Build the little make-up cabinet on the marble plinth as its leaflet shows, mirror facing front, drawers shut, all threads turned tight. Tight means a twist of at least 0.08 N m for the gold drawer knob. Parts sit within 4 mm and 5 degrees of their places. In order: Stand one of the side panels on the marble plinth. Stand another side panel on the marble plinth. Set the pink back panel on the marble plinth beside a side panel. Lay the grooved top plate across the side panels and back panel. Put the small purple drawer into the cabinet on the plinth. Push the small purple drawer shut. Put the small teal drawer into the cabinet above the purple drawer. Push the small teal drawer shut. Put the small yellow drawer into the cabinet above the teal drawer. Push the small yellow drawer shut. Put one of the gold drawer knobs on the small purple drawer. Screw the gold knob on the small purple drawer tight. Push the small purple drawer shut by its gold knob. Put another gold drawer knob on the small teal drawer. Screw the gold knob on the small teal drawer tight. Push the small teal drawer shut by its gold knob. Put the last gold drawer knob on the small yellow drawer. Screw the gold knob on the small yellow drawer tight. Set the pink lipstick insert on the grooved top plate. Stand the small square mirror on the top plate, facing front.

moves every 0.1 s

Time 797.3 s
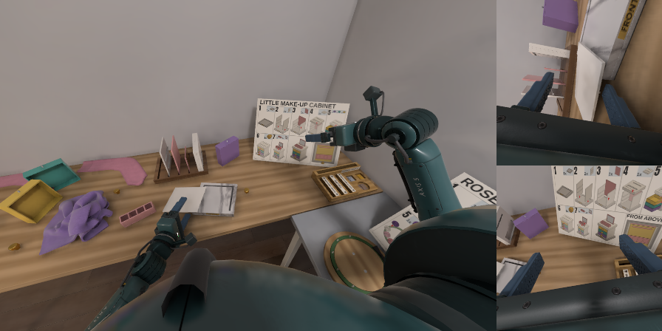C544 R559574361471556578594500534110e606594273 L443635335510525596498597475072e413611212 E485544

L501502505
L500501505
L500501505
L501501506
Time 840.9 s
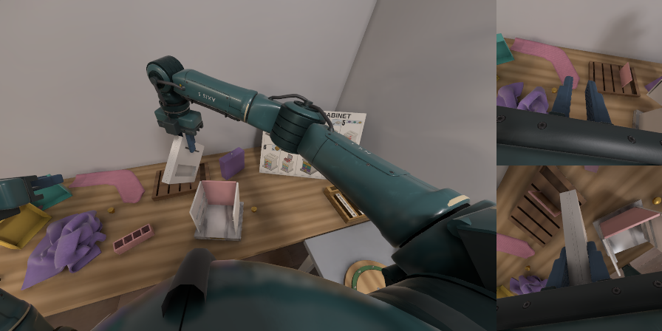C544 R453583353494600504595507468024e524544321 L386574315486556582599500517020e416609241 E485544

R504485472474516503500
R504486473475515503500
R503487476478514502500e504499502
R503490476476514502500e509501503
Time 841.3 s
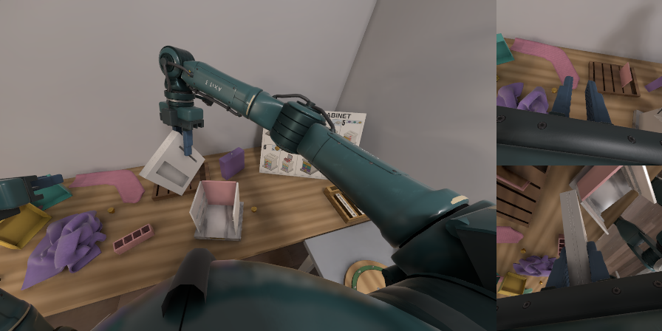C544 R454578341487595471585495448024e525544321 L386574315486556582599500517020e416609241 E485544

R503493474474516503500e513508506
R504497472471517503500e518521505
R503499471470518503500
R503502471470518503500
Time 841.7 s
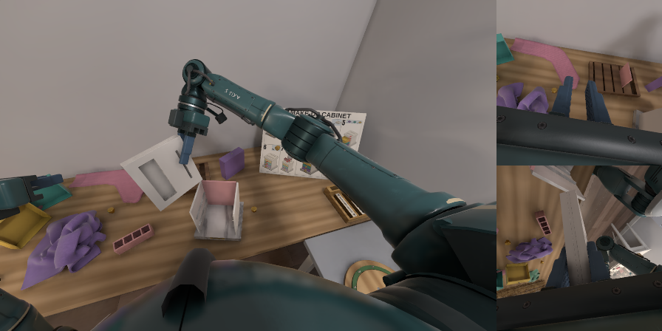C544 R455577329472575440570474433024e532551323 L386574315486556582599500517020e416609241 E485544

R503503474472517503500
R503503480478513502500
R501502486484509502500
R500501492491505501500 L502499500501504501500
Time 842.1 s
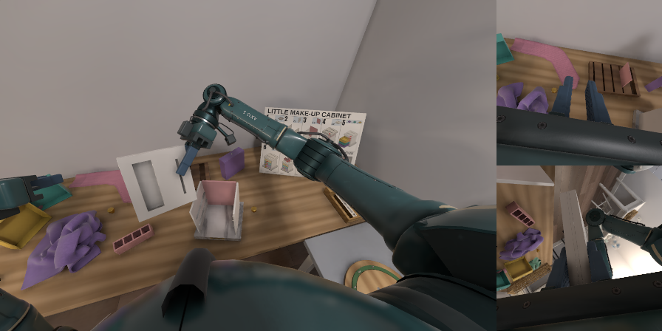C544 R456578321458554428559456432024e541565322 L386574315486556582599500517020e416609241 E485544

L506498500501509503504
L510498499501515505500
L513497498501520507507
L515496498502524508500
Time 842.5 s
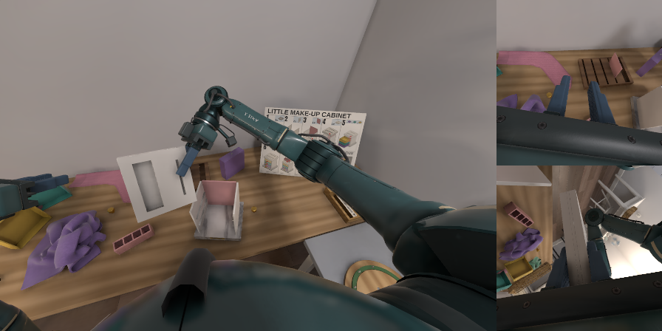C544 R456578321457554428558455432024e542566322 L391573314502554584599508492027e414609240 E485544

R500499500499500501500 L517496498502526509503
L518496497502527509500e482493492
L519497497501527508503e473489485
L519498496499526507500e466483482
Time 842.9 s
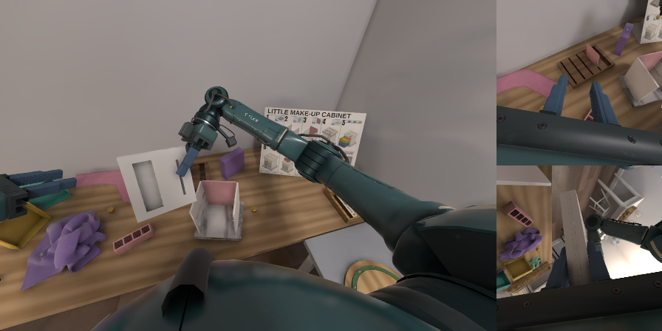C544 R456578321457553427558455432024e542566322 L399572313528555579587521455033e406606236 E485544

L518498495497524507503e464479484
L516498495495520506500e467477488
L514498495494517504503e471476493
L515498495492515503500e473474497
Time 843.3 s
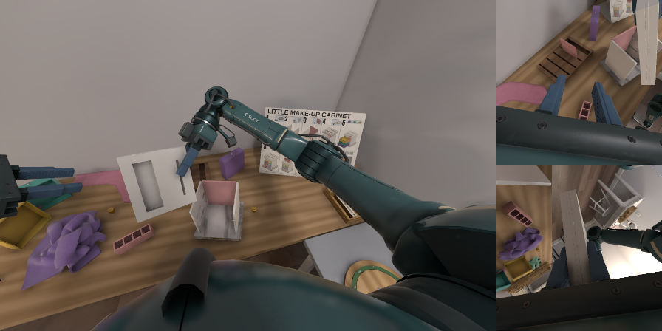C544 R456578321457554427558455432024e542566322 L406571311544563564569522431039e392596231 E485544

L516498495490514503503e474472501
L516498495488512502500e475471504
L516498494487510500500e479471506
L516497494485507497500e482473507
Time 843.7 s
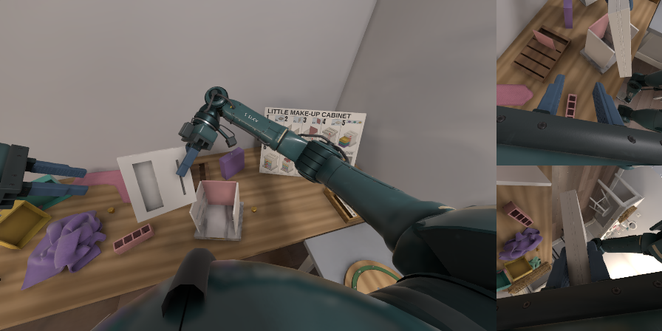C544 R456579321457554427558455432024e542567322 L413570309552574543556509417042e382584232 E485544

L517496494484504494503e486475508
L522495494482499490500e487476505
L525493494480495486500e487475501
L524493494480492485500e489478498
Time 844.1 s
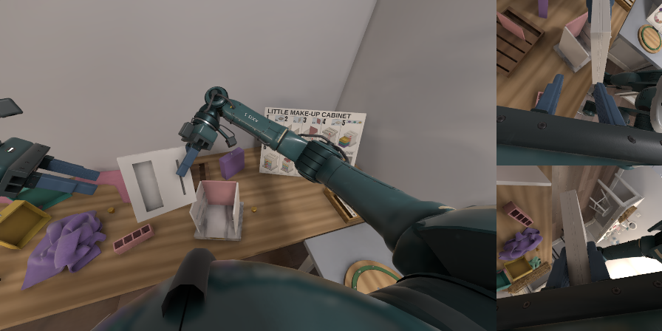C544 R456578321457554427558455432024e542567322 L422568307563573524557477421045e376573234 E485544

L521493495482491485500e494487498
L516495497487493488500
L511496498492495492500
L506498499496498496500
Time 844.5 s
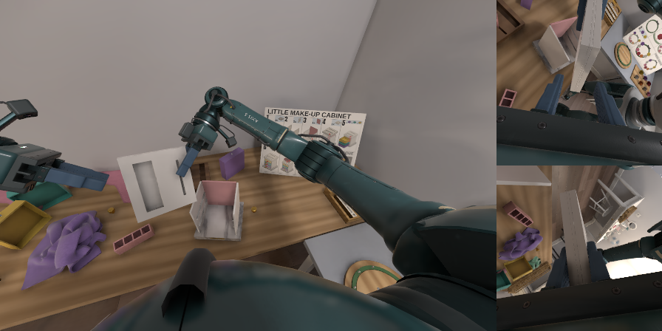C544 R456579321457554427558455432024e542567322 L428566306572567519559456432045e374570234 E485544

hold
hold
L507504503500499500500e497495498
L515509506499499500500e494487498
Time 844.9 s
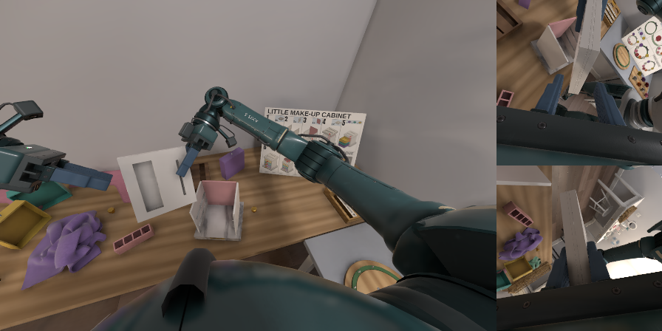C544 R456579321457554427558455432024e542566322 L430567306572567519559455433045e374570234 E485544

L521514507e494486499
L522517506e496488500
L519517505500499500500e498492502
L515513504e498494501
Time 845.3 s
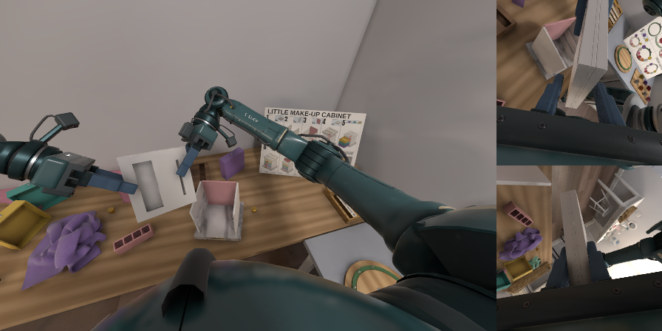C544 R456578321457554427558455432024e542566322 L439574309572567518559455434045e372565235 E485544

L508507502
hold
hold
L500500499500500500460
L500500499500500500460
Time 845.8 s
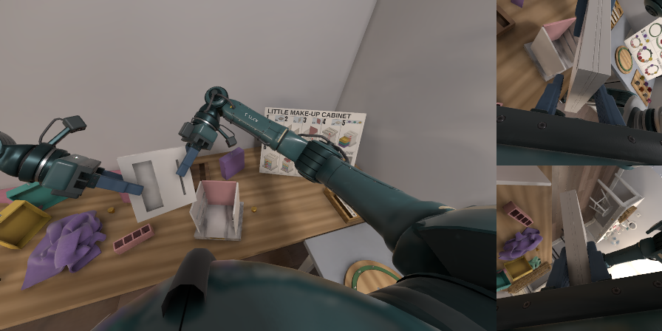C544 R456578321457554427558455432024e542566322 L440575309572567519559455434045e372564235 E485544

L500500500500500500460
L500500500500500500465
hold
hold
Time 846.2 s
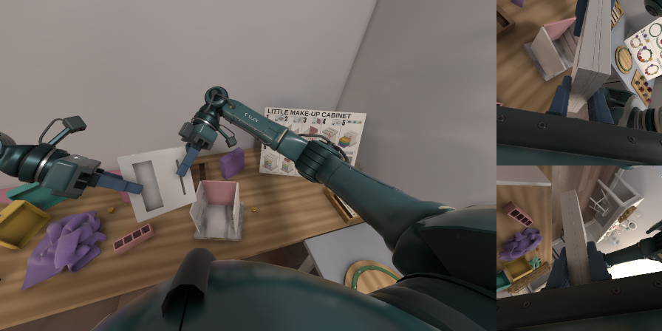C544 R456578321457554427558455432024e542566322 L440575309572567519559455434024e372564235 E485544

hold
hold
R500500500500500500522
hold
hold
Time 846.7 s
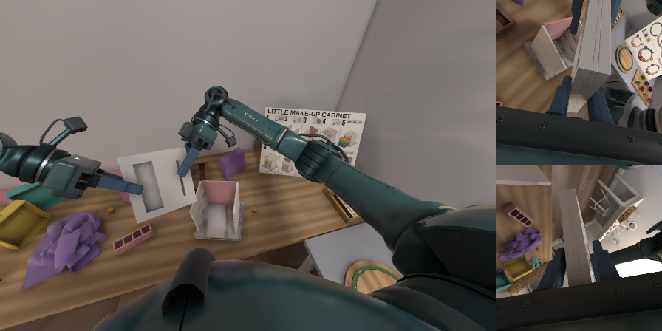C544 R456578321457554427558455432043e542566322 L440575309572567518560455434024e372564235 E485544

hold
hold
hold
R502497503
R506492510
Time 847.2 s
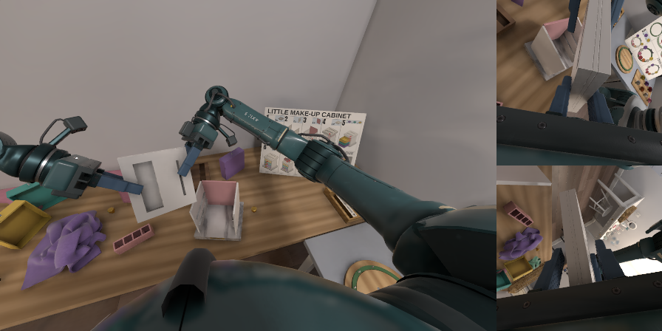C544 R456578322457553427558455432046e542566322 L440575309572567518560455434024e372564235 E485544

R511486518
R516481525
R524482527505497500500
R534488525513493500500e516472510
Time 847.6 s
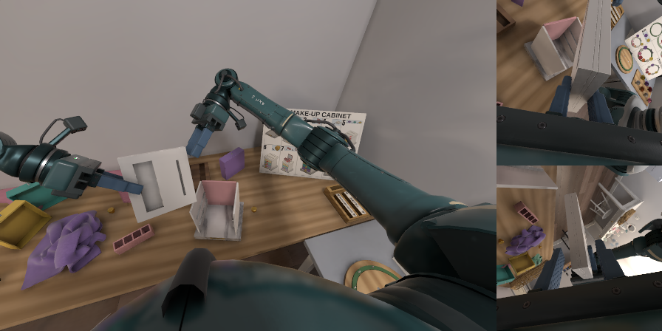C544 R465571333459557429560458432046e543559324 L440575309572567518560455434024e372564235 E485544

R543495520521488499500e530467510 L504500501500498497500e497493496
R548502515527484498500e540465508 L511504502498494492500e492480489
R549507512529483497500e544467504 L518508502496489486500e490471484
R546508510528484497500e542476500 L522511503494484481500e492473484
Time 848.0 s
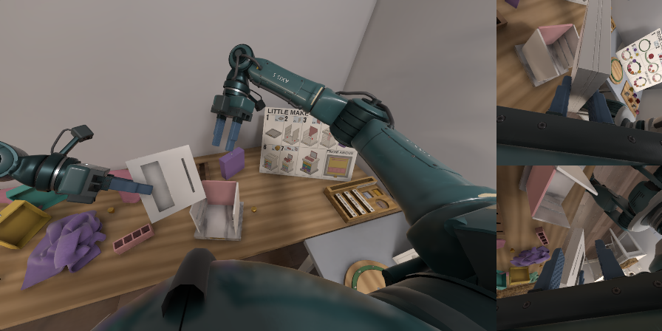C544 R485572340476582449575482436046e558545327 L446578310578557525559444443024e370557232 E485544

R544506510527485497500 L524512504493481479500e495479488
R543505511526485497500 L524513504493481479500e498492492
R542505512525485497500 L523513505493481479500e500503495
R539504511523486498500 L523514504493482478500e502512498
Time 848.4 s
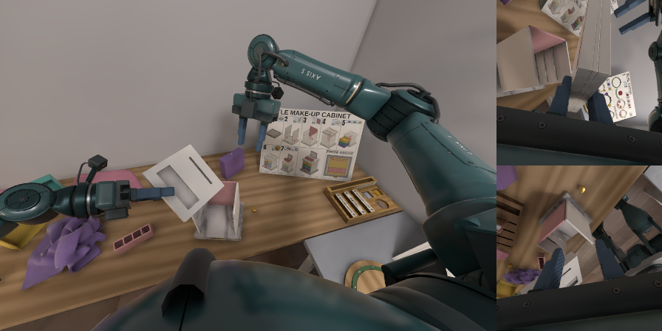C544 R503574344487597479587501451046e575540325 L456584313583535543551421465024e368553228 E485544

R536504510522487498500 L523513504493483479500e504520500
R540504512525486497500 L522512504493484480500
R542503513527485497500 L521511504494484481500
R536501510523488498500 L521512504494483480500
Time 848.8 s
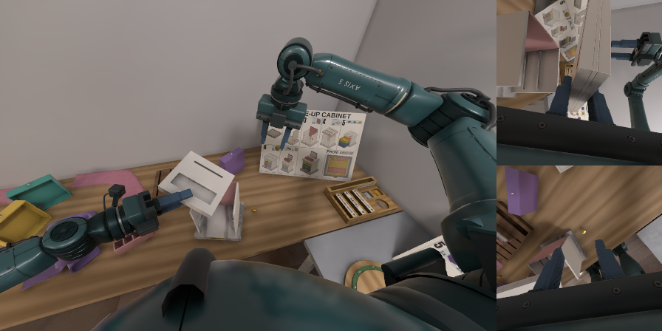C544 R520575350491599513596512474046e592539318 L465589314578517560532407484024e371564228 E485544

R528501508518490498500 L522513505494482479500
R530501510519489498500 L521517505494483479500
R538502512524486498500 L520521505494483480500
R545501513528484498500 L515522503496487485500
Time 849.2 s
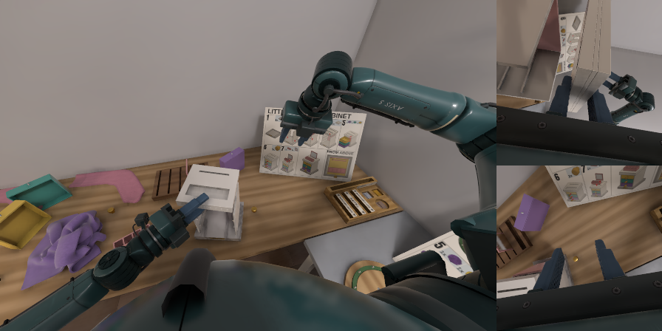C544 R534576354488590542599515496046e608541307 L473598316563502578505400499024e385590221 E485544

R547499514530483497500 L508520501498493492500
R545498514530483497500 L502513500
R543498513530483497500 L500505500
R537498509525486497500 L501500500501500500500
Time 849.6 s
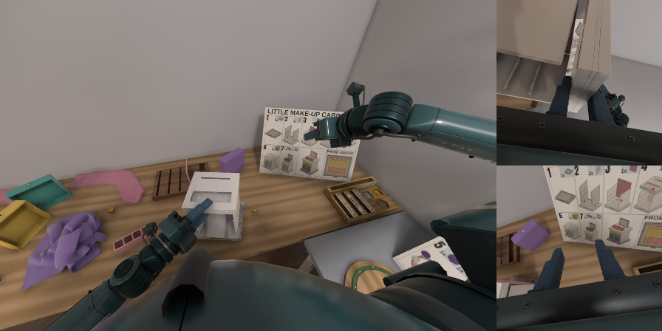C544 R553575360477566572596505526046e627541280 L474603317560501580501400500024e394599214 E485544

R527498506518489498500
R515498504511494499500
R506499502
hold
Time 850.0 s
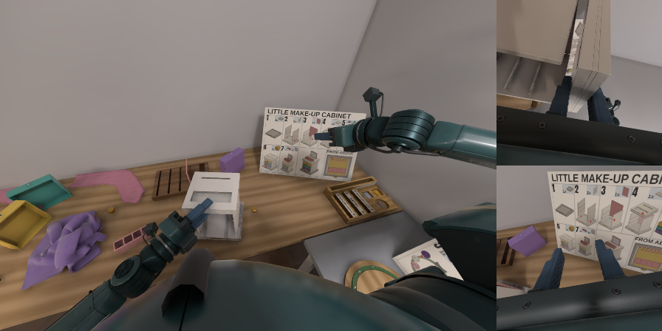C544 R559575361472556578594500534046e631538267 L474603317560501580502400500024e394599214 E485544

hold
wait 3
R500500500500499500500 L501498500
hold
hold
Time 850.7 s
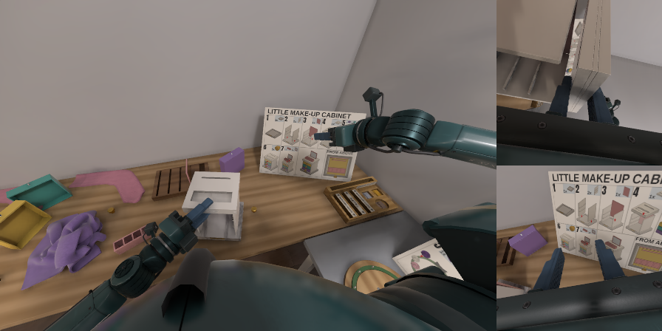C544 R559575361471556578594500534046e631538267 L475602317560501580502400500024e394599215 E485544

L500499500
L500499501499500499500
L501500502498500500500
L502500502497501500500
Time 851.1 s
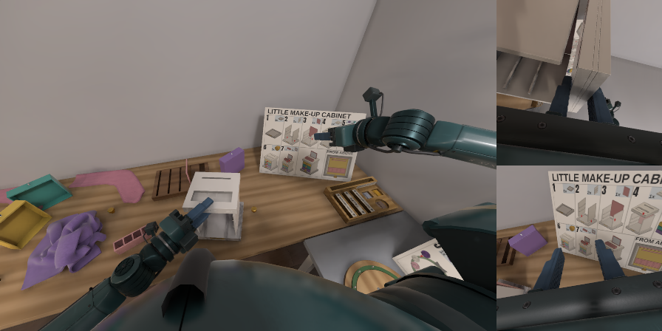C544 R559575361472556578594500534046e631538267 L475603317560503580502400503024e393598216 E485544

L501501502496501500500
L500502502
L501503501
L500504500
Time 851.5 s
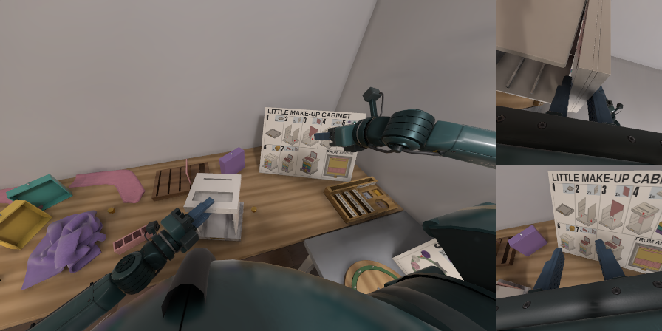C544 R559575361472556578594500534046e631538267 L475604318561506579501400506024e390596220 E485544

L500504500
L500502499
L500500497
L500500497
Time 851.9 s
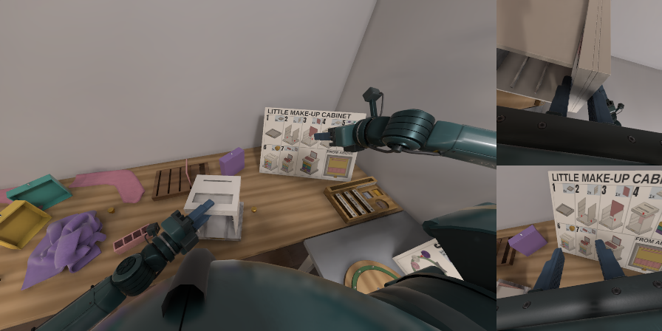C544 R559575361472556578594500534046e631538267 L475605317561506579501400506024e391597218 E485544

L500501498503500500500
L500502500505500500500
L500503499505500499500
L500503500504500499500
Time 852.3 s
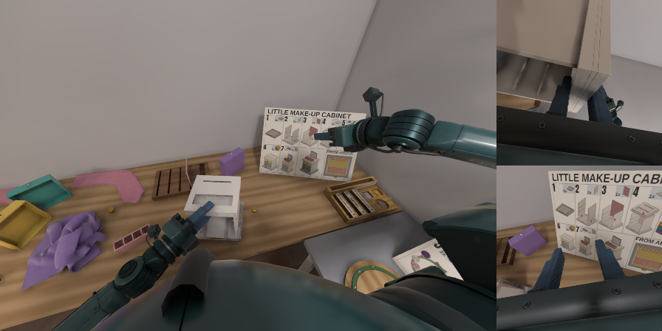C544 R559575361472556578594500534046e631538267 L475607317561501579501400501024e396600214 E485544

L500504500502500500500
L500505500
L500505500
hold
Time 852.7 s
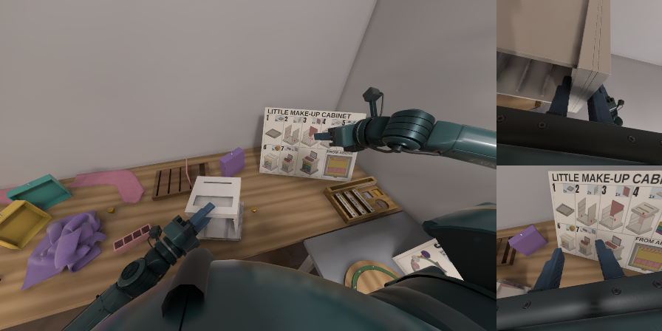C544 R559575361472556578594500534046e631538268 L475608317561500579501400500024e399603211 E485544

L500502500
hold
hold
L500500500500500500500
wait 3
L500500500500500500514
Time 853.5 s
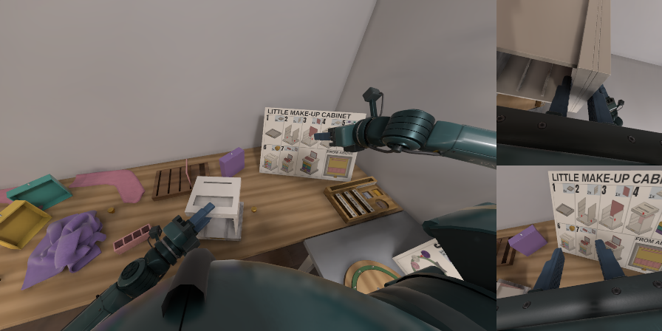C544 R559575361472556578594500534046e631538267 L475608317561501579501400500024e399603212 E485544

hold
hold
hold
R499500500499501501500 L499500499
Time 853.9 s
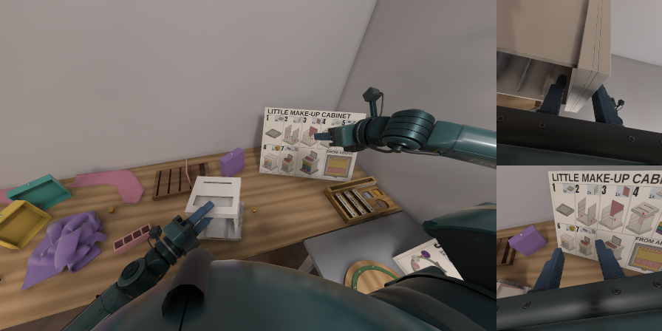C544 R559575361472556578594500534046e631538267 L475608317561501579501400500038e399603212 E485544

R492504502494505502500 L494501493
R483510504488509503503 L488501485
R471516506480514504500 L481501476501500501500
R462520507474518506500 L474497472504500503500
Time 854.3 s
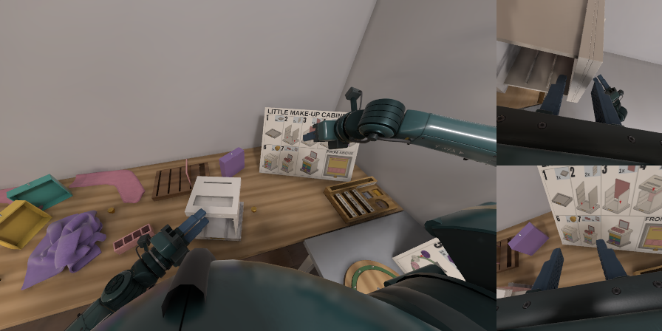C544 R550580363480571568598511518049e626542281 L469608309561501579502400499038e399601203 E485544

R459521506472520506500 L467486479513503511500
R461519505474519505503 L462474490524507520500
R464517504476517505500 L460466499531509527500
R467515504478515505500e461502537 L459464503533509530500
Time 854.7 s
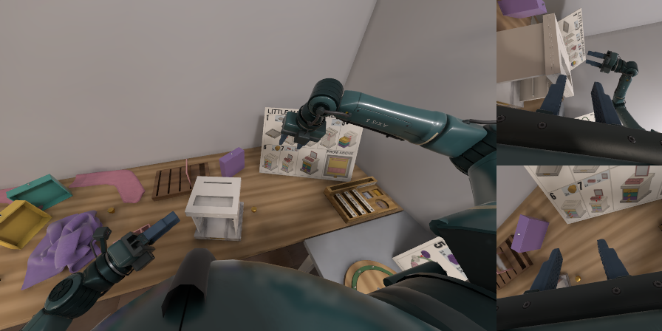C544 R534588365488591541597519484052e609547306 L453597305570494571530412463038e397595193 E485544

R469513504479514505500e463502530 L460467505530506532500
R468513504479515504500 L460471505526504532500
R464515503477516505500 L465478505520501528500
R460516504475518506503 L469485505513497524500
